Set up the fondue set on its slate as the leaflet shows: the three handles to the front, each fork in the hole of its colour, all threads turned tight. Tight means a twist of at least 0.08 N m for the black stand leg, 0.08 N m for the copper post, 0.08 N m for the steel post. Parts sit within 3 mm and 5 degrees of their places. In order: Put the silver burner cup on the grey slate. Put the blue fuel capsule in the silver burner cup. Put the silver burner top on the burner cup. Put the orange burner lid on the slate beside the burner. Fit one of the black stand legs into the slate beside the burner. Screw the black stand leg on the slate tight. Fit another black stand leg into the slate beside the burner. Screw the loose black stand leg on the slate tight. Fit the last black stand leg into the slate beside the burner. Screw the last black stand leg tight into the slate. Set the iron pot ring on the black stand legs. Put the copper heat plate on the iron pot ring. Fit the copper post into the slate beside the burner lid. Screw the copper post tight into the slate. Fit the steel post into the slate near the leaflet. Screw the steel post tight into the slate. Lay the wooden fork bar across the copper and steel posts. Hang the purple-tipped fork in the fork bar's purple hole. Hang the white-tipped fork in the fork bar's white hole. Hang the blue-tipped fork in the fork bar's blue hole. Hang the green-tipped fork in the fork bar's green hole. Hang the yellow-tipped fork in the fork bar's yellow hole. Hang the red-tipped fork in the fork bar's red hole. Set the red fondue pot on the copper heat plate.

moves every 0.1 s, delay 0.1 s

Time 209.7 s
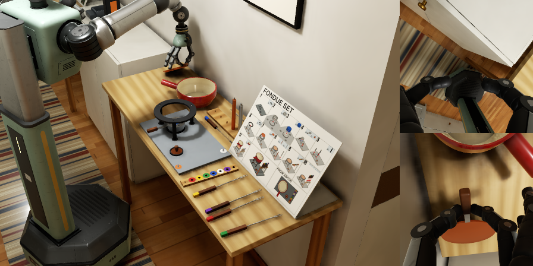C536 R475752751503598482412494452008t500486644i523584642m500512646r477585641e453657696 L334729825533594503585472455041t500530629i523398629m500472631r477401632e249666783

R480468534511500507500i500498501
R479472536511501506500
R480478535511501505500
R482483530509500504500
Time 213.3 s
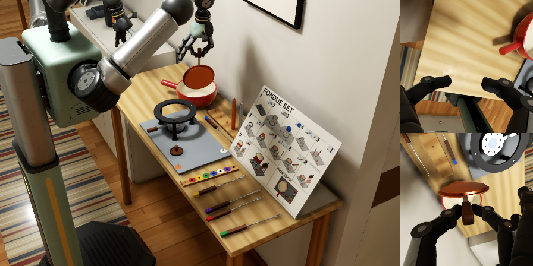C536 R496703670491599509403493478008t500487644i523581644m500512646r477579645e480626587 L416729748532594493569472433041t500530629i523398629m500472631r477401632e325666729

B491467482
B494475487
B497485492
hold
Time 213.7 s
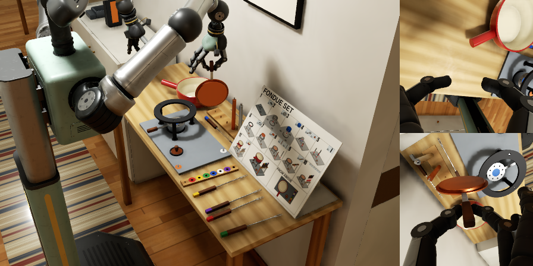C536 R507703643491599511402493484008t500487644i523581644m500512646r477579645e482626569 L433728725531595492564473428041t500530629i523398629m500472631r477401632e337667716

hold
hold
hold
hold
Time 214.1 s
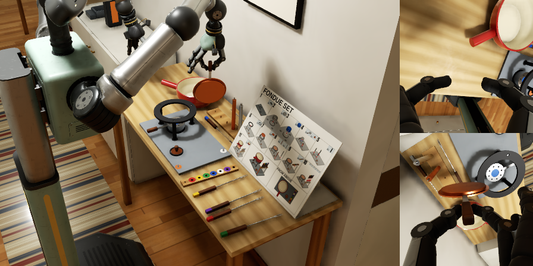C536 R506703642492599510401494485008t500487644i523581644m500512646r477579645e482626567 L433729725532594491564471428041t500530629i523398629m500472631r477401632e338667715

hold
hold
hold
hold
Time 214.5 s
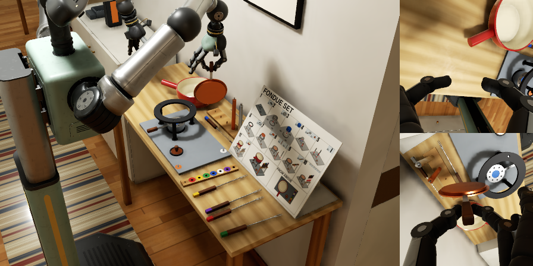C536 R507703641492599510401493485008t500487644i523581644m500512646r477579645e483626566 L434729724532594491564472428041t500530629i523398629m500472631r477401632e338667715

hold
R488498503500510500500
R476496507499521500500t500518492i500499500m500470483r500499500e502495488
R470495509498533499500e501495490
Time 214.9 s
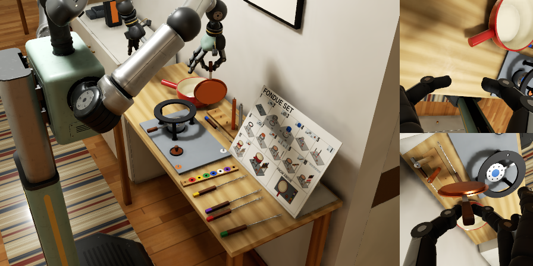C536 R505703642492599510401493491008t500487644i523581644m500512646r477579645e483626566 L434729724532594491564472428041t500530629i523398629m500472631r477401632e338667715

R467495510498542499500e500494492
R467496510500547500500t500518491i500498501e501496492
R468495510501548500500e496492493
R469495509501545501500e492487494
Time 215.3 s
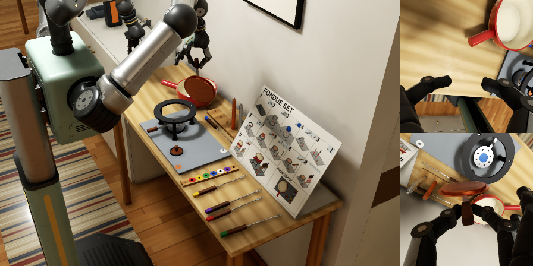C536 R492701646500599510412495547008t500487644i523579645m500512646r477577645e480624567 L434729725532594491564472428041t500530629i523398629m500472631r477401632e338667715

R471496509502538501500e495491496
R476503507501524500500
R483508505501510500500
R492506503501503500500 L499501501
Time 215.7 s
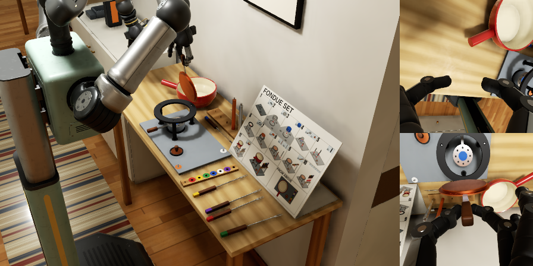C536 R481700649506599510449494586008t500487644i523578645m500512646r477577645e476621570 L433729724532594491564472428041t500530629i523398629m500472631r477401632e338667715

R498502501500501500500
hold
hold
hold
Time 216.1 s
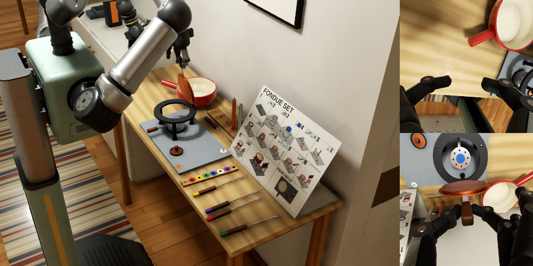C536 R479702649506599511451494587008t500487644i523578645m500512646r477577645e476622570 L434729724532594491564472428041t500530629i523398629m500472631r477401632e338667715

hold
R498499502
R498499503
hold
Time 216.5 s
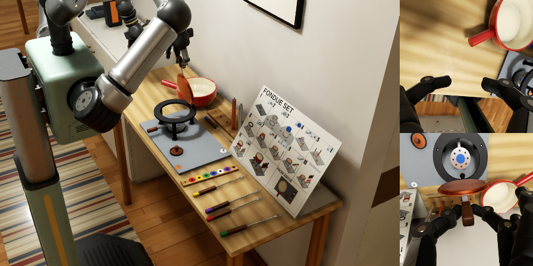C536 R479702649506599511451494587008t500487644i523578645m500512646r477577645e476622571 L434729724532594491564472428041t500530629i523398629m500472631r477401632e338667715

hold
hold
R501506502
R502513502
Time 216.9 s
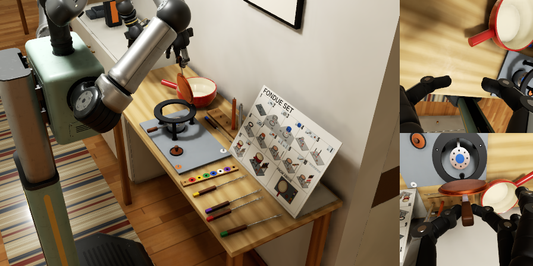C536 R479702650506599511451494587008t500487644i523578645m500512646r477577645e476622571 L434729724532594491564472428041t500530629i523398629m500472631r477401632e338667715

R497514499
R488511495
R478510490
R470511485
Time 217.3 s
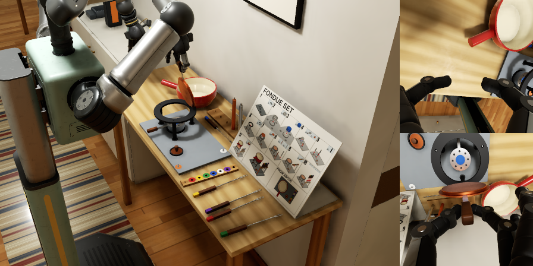C536 R478708649506599511451494587008t500487644i523578645m500512646r477577645e478624571 L434729725532594491564472428041t500530629i523398629m500472631r477401632e338667715

R468514484e511501484
R469517485499500500500e510502487
R471520486e511506490
R473523487e512508491
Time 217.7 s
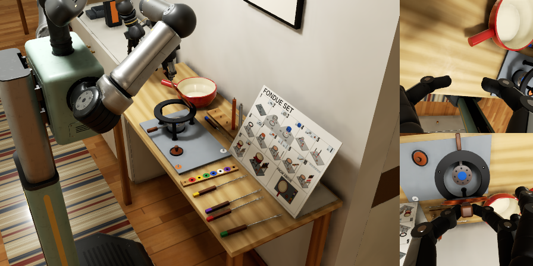C536 R465713642507599510451494587008t500487644i523578645m500512646r477577645e480625569 L433729724532594491564472428041t500530629i523398629m500472631r477401632e338667715

R477521489t500513494i500499500m500477488r500499500
R482518492t500510496m500481491
R489511496t500507497m500485493
hold
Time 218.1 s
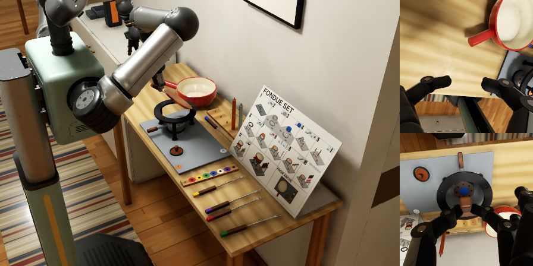C536 R456721637507599510451494587008t500487644i523577646m500512646r477577645e482628570 L434729724532594491564472428041t500530629i523398629m500472631r477401632e338667715

R499499501499500501500i500501500m500486494r500501500
R499499501t500511496m500483492
Rt500513495m500480490
R497502500t500516493m500476487
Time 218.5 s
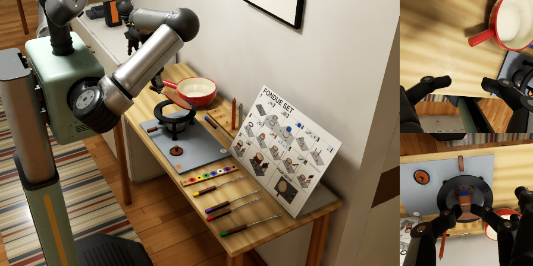C536 R455723636506599509451495587009t500486645i523578645m500512646r477577645e482628571 L434729724532594491564472428041t500530629i523398629m500472631r477401632e338667715

R492511497t500518492m500473485
R486521494t500519491m500470483
R483529492
R484533493499499499500
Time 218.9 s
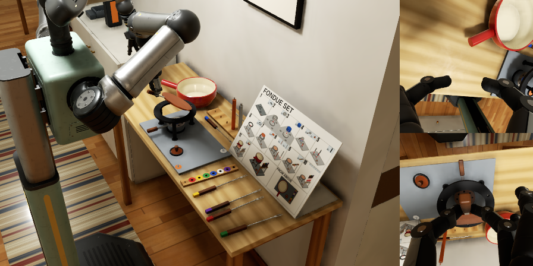C536 R452727634506599509451495587008t500486644i523578645m500512646r477577645e483631572 L434729724532594491564472428041t500530629i523398629m500472631r477401632e338667715

R487536494e508516504
R490535495e508516503
R493529497
R495524498
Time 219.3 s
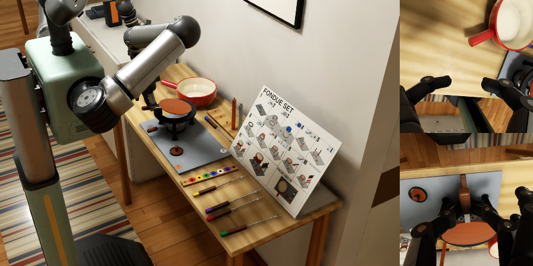C536 R447742631507599509450496587008t500486644i523578645m500512646r477577645e483638578 L434729725532594491564472428041t500530629i523398629m500472631r477401632e338667715

R497518499
R498512500
R498506501
R498503501
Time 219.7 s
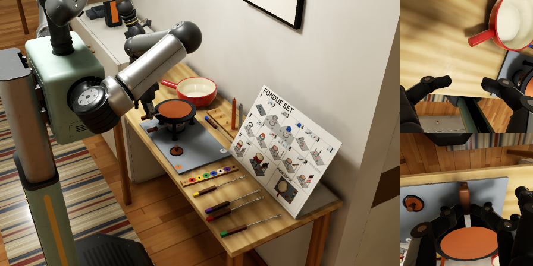C536 R446749631506599509450496587008t500486644i523578645m500512646r477577645e484643581 L434729724532594491564472428041t500530629i523398629m500472631r477401632e338667715

R499501501
hold
Rt500515493m500477488
Rt500505498m500492497
R499500501t500499500m500500501
Rm500501500
Rt500499500
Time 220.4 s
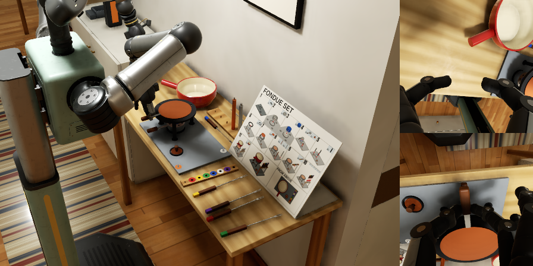C536 R445750631506599509450496587011t500485645i523578645m500513647r477577645e484644581 L434729724532594491564472428041t500530629i523398629m500472631r477401632e338667715

Rm500500499
R499499501t500497499m500502499
R499492500t500493500i500508496m500507500r500508496
R500485501t500491500i500514492m500509500r500514492
R505482502t500493500i500514492m500507500r500514492
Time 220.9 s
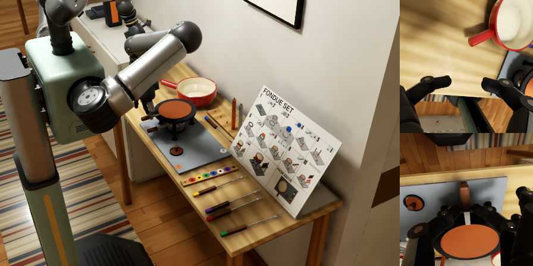C536 R446749631506599509450495587016t500482644i523579645m500516646r477579645e484643581 L434729724532594491564472428041t500530629i523398629m500472631r477401632e338667715

R514483503500498499500t500497500i500513491m500503500r500513491
R532487506499492499500t500499500i500513491r500511492e512488472
R549489509497484499500i500510492r500509494
R558489510496475499500
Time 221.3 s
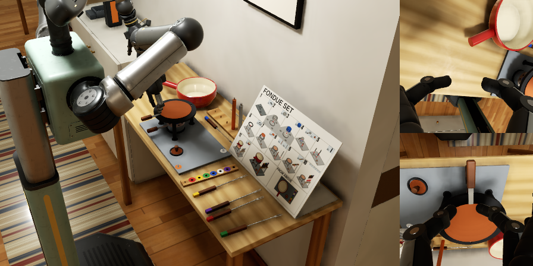C536 R453741632507599509446496584028t500476645i523595635m500522646r477595635e485638575 L433729724532594491564472428041t500530629i523398629m500472631r477401632e338667715

R561489510496469499500i500503497r500504497
R562489511496466499500r500502498e506490479
R560489511496466499500e501490487
R560488511497466499500r500502498e498492494
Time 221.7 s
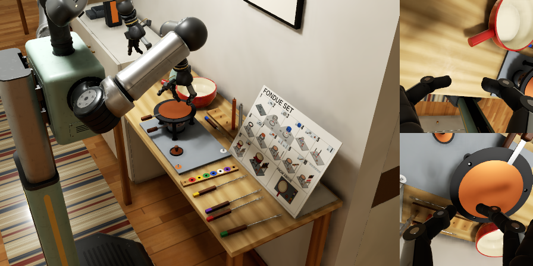C536 R483736637504600505413501549028t500476645i523602629m500522646r477601631e487634569 L434729724532594491564472428041t500530629i523398629m500472631r477401632e338667715

R562488511497465500500r500503497e496495501
R561489510497465500500e497502508
R562489510497466500500e500514514
R559490510498473500500e501524520
